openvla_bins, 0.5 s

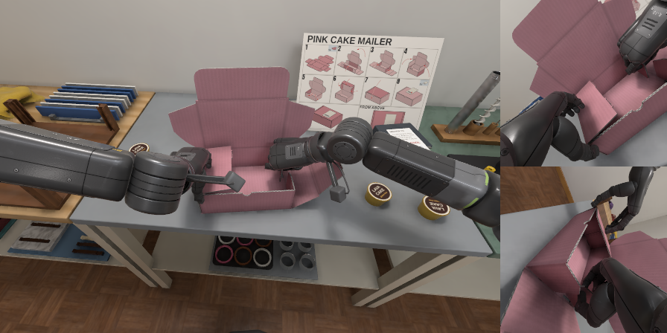R 81 3 614, -3 20 98, -100 -1 -3, 0, tips 19 36 108, 20 49 107, 7 45 62, -10 43 56, -22 41 51. L -109 35 522, -2 53 85, -3 85 -53, 75, tips 15 -3 124, 21 -95 125, 4 -92 125, -12 -91 122, -28 -93 108. Base. Head -3 39. Camera 1264, 1 -67 -75

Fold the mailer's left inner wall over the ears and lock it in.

128 128 128 128 128 128 0 128 128 128 128 128 128 128 128 128 128 128 128 128 128 128 122 123 125 101 166 176 199 128 128 128 128 130 128 128 132 128 128 128 128 128 129 129 128 128 128 128 128
